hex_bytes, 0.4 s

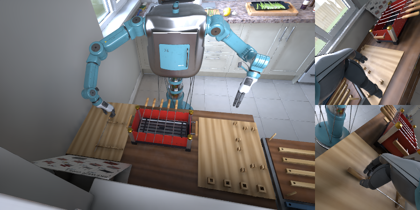R -413 859 665, -26 97 6, 94 26 -23, 22, tips 15 28 125, 21 64 125, 4 65 125. L 421 704 615, 0 100 0, 56 0 83, 96, tips 15 13 123, 21 -104 125, 4 -106 125. Base. Camera 921, -6 76 64, 100 8 0

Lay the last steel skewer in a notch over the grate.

8018609267E5811819C67800800800800800800800800800800800800800800800000800800800800800800800800800800800800
